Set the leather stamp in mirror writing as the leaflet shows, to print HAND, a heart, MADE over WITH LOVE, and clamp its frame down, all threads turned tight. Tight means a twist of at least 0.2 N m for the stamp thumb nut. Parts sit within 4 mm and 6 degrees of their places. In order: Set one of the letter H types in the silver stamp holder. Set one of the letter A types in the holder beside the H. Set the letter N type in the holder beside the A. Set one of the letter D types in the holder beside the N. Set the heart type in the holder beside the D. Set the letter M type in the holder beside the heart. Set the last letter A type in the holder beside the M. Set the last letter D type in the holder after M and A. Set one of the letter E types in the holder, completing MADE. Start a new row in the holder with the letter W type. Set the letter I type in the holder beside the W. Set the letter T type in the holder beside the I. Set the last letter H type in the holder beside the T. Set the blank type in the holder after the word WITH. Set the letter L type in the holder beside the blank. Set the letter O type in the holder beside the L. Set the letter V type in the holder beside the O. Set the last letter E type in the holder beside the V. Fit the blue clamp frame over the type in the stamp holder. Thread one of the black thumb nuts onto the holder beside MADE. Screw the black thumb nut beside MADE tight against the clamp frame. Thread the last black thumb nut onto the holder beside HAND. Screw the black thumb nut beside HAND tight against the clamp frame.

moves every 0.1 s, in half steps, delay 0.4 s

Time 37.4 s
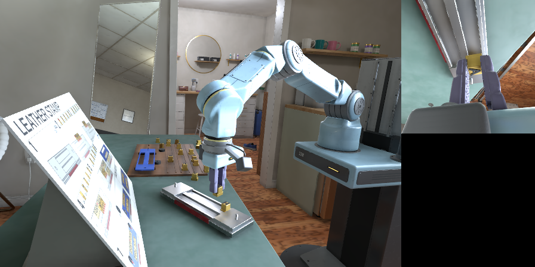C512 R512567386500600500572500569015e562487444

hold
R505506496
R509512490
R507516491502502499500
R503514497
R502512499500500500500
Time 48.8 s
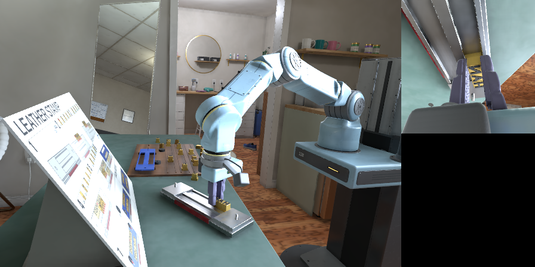C512 R511573387500600500573500569015e560491444

R498490501
R496480502
R498470501
R494460518500504500500
R488450549500510500500
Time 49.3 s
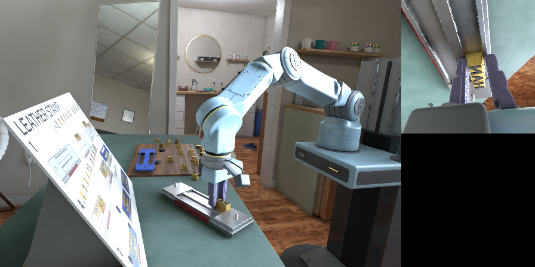C512 R511573387500600500572500569021e561491444

R477456585498514501500e486438569
R472480609500518500500e480448582
R467496622499522498500
R468500624499522498500
R467500627500522500500
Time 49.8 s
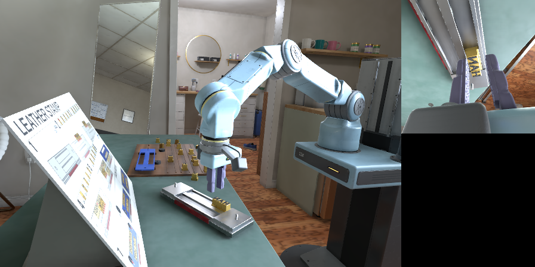C512 R509563394499600500575500566021e560480452

R470500624500522500500
R468500624502522499500
R466500625502520499500e492486575
R468502624500520500504e490492578
R468500624500522500500
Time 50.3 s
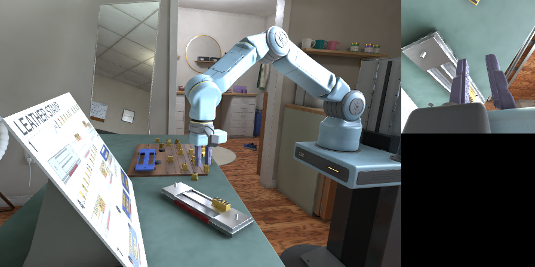C512 R500562427500600500587501549021e556470474

R470498624500522500500
R468500624500522500500
R467500627500522500500
R465500623500522500500e493516566
R466500625500522500500e493520566
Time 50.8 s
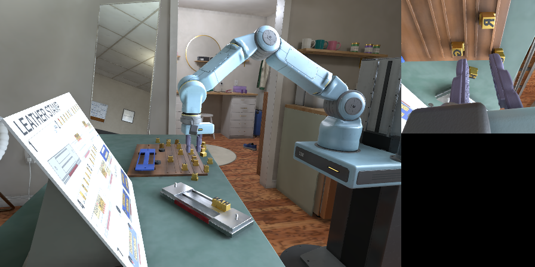C512 R492562461500600500595500531025e554468493

R467502627500522500500e493524561
R467500627500522500500e492528558
R468500624500522500500e489536557
R467500622500520500500e489542552
R467502622502520499500e490552548
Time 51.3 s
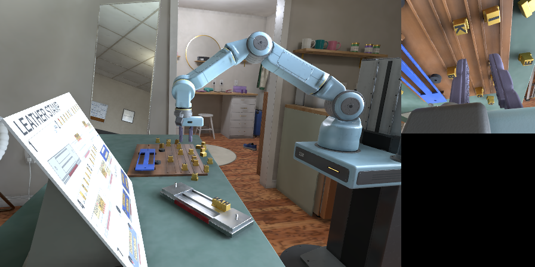C512 R483562495500600500599500511025e553472510

R473512605502518499500
R481532573501514502500
R488540544501508502500
R493536520
R497522503
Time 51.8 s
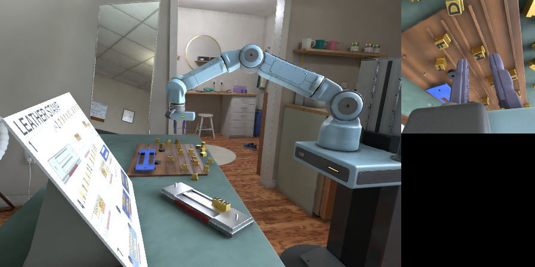C512 R474562529500600500600500491025e550484524

R499510498500500500500
hold
hold
hold
R504508498
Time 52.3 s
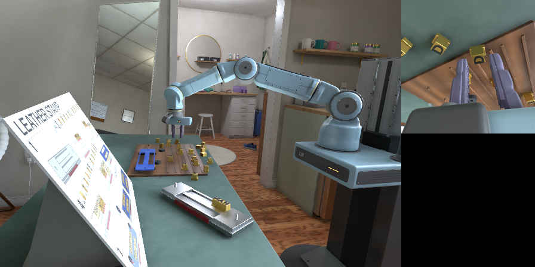C512 R472570537500600500599500486025e548492526

R506516498500502500500
R504520498
R504518498500500500475
R502512499
hold
hold
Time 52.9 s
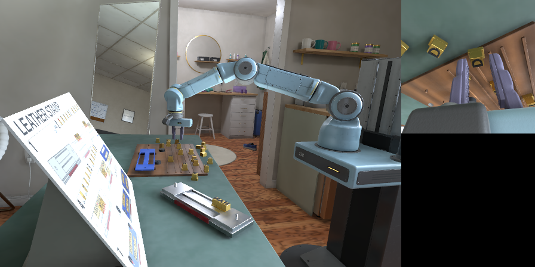C512 R473572537500600500599500485025e548492526

hold
hold
R500498500
R500482500
R501462497
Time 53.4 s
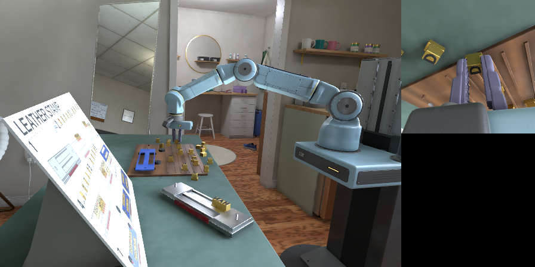C512 R473574537500600500599500486015e548493526

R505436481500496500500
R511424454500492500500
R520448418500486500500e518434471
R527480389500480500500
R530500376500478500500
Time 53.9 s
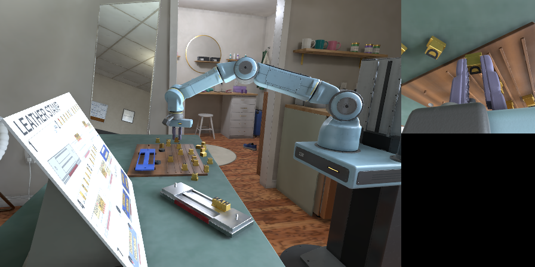C512 R473569536500600500599500486015e549487525

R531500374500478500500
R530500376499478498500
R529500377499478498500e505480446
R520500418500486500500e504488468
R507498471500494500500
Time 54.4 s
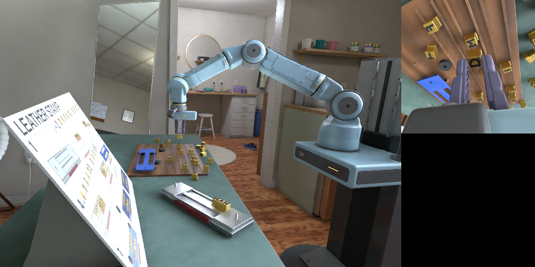C512 R479560510499600500600501502012e553472513

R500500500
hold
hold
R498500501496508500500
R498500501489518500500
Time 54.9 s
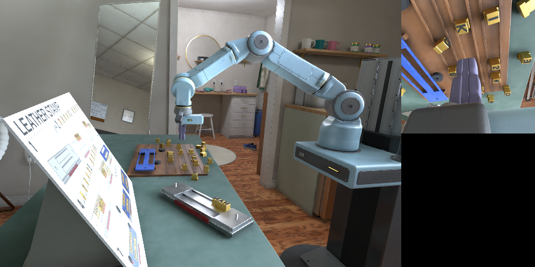C512 R484560489500600500599500515000e554469506

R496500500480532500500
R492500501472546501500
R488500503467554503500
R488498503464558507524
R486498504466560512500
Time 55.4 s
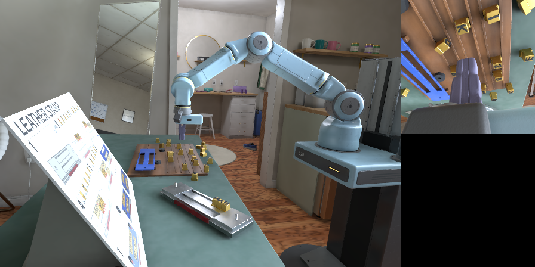C512 R484560489500600495600501506000e554470509

R486496504468558516500
R484496504469558520500
R483496507470558521500
R484498509473558524500
R485504511479554526500
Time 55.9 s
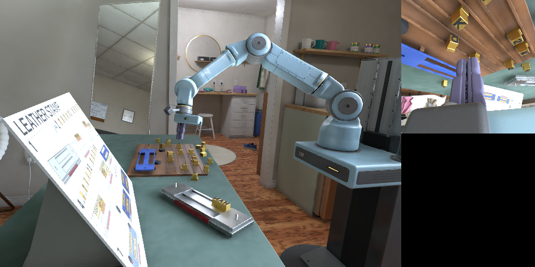C512 R480560490483593468589501455011e557468521

R488526507485540521500
R493550505490524513500
R496548502496512506500
R500530500
R502514499
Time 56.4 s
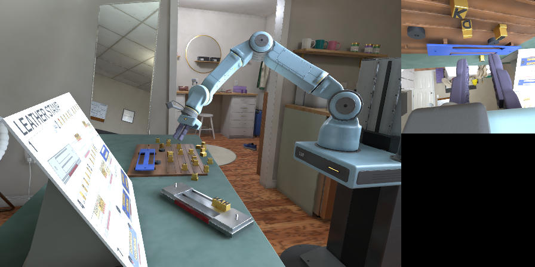C512 R476560492447578466555501417024e561468530

hold
R500500500
hold
hold
R497502499497500497500
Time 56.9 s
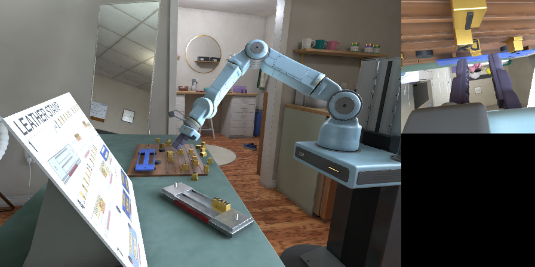C512 R476569492442575468548500413024e558473533

R495506498491500495500
R492510497486500493500
R491512495481500491500
R490512491484500494500
R490514491490500496500
R491514489
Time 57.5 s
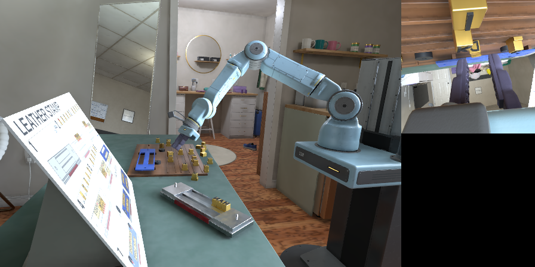C512 R475570492444575465548495413024e558477535

R492512490499500498476
R495510493
hold
hold
hold
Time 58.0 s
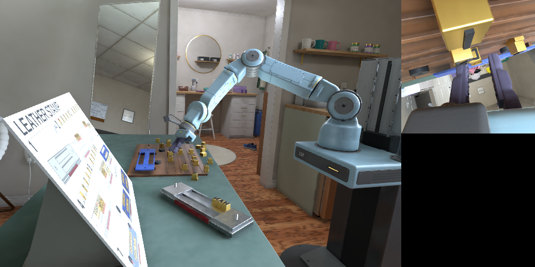C512 R472573490447573457548484414024e555483537

hold
R500496500
R500482500
R500462500
R500428500
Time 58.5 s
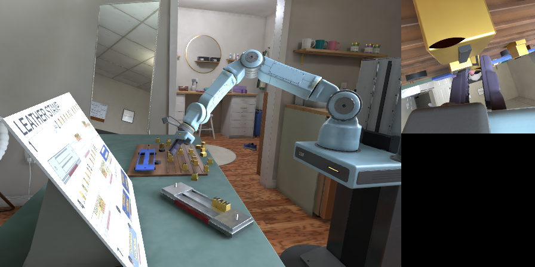C512 R472574489447574457548484414014e555483536

R503404497502496499500e529430481
R517416473508480488500e520434459
R528448449515462479500e503454436
R534478436521450474500e489478422
R538496432526446474500e479496420
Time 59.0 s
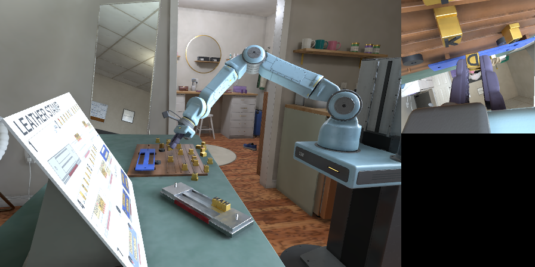C512 R472563489447573457548484414014e559472534

R539504434529444477500
R539506434532444478500
R537504434533442482500
R536504435536442487500
R535502438536442492500
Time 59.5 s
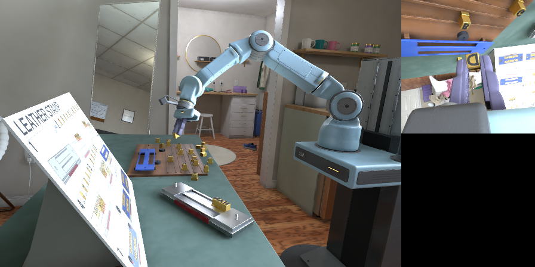C512 R480553474481588457575485436014e557466515

R534502436537442495500
R532504437539440499500
R529502436538440503500
R527502436536440509500
R527500435536440513500e528494417
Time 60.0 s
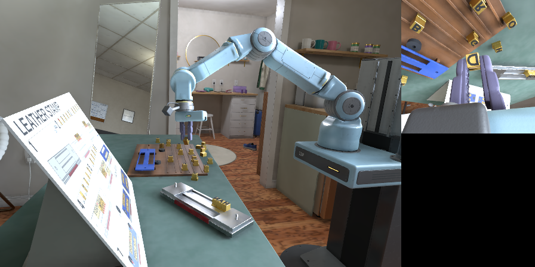C512 R490553457508599485597489479014e554468490

R527500435535440516500
R524498433532438519500
R523498432529438522500
R523498432528440525500
R521500432524440527500
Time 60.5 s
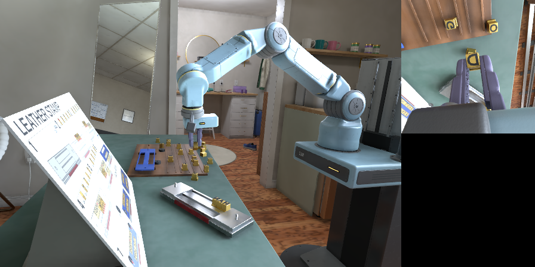C512 R498554440499597523595494530014e560467467

R521506432521442528500
R516534450514456522500e524506455
R510564467505474513500
R503580488502488506500
R503574497501496502500
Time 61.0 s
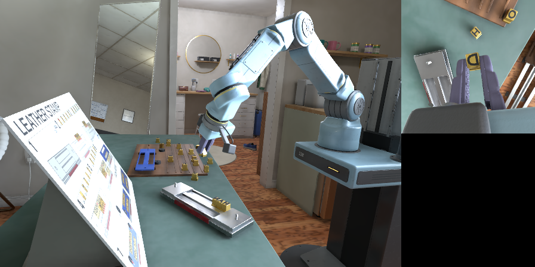C512 R504553422460585535565498576014e573463449

R502556499
R498532501
R500514500
hold
hold
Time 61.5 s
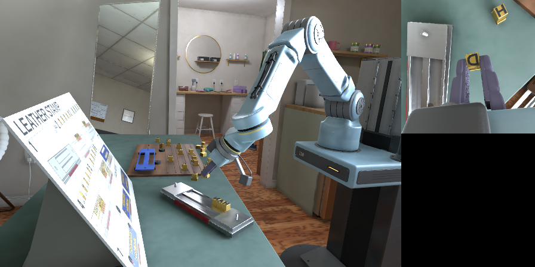C512 R506570416447579531551500586014e572472441

hold
R500506500
R500512500
R500514500
R500512500500500500510
R500508500
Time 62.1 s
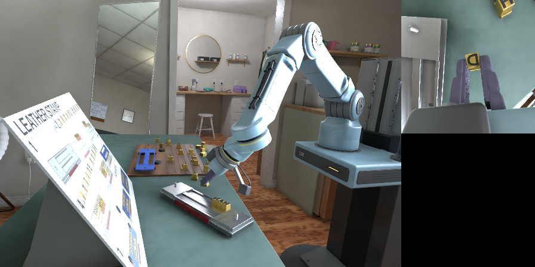C512 R506573416447579531551500586014e571474441

R500504500
hold
hold
R499496498
R498490496
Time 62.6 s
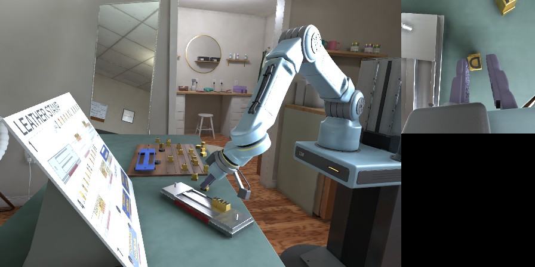C512 R505576416447579531551500586024e571475440

R502480495
R505472496500498500500
R507466495498484494500
R506468493495468487500
R505482496491450480500
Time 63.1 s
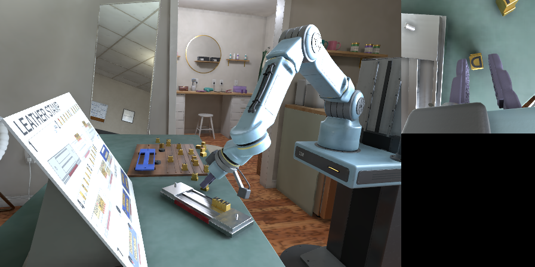C512 R505574415447579531551500586024e571474440

R505500496493436473500
R504506498495436472500e456490586
R503506501497440473500
R504506500501442476500e451518584
R504506500503444477500
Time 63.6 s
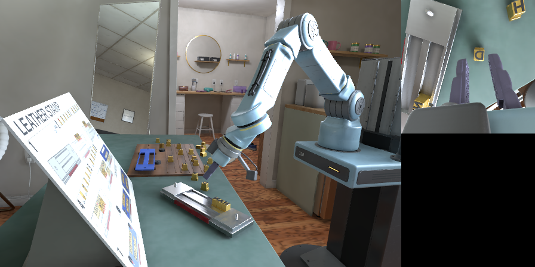C512 R507568414452587510518499598024e569465452

R503506503505446476500
R503504503508444477500
R504504505510444478500e465542541
R504504505513444479500
R502504506515446483500
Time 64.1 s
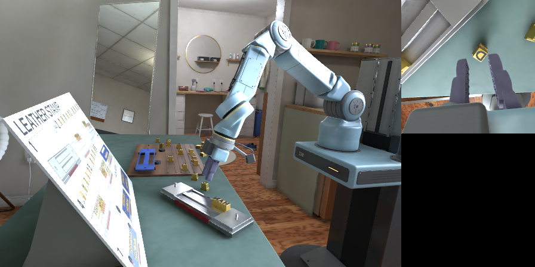C512 R508569414473596491465499594024e557470472

R502504506515450485500
R504502505512458488500
R502504504510468492500
R501502502507480495500
R501500502504490498500
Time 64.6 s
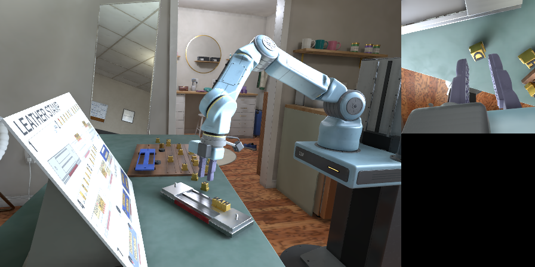C512 R509570416495600495424500565024e551479477

R501500502502496499500
hold
hold
hold
R496512500
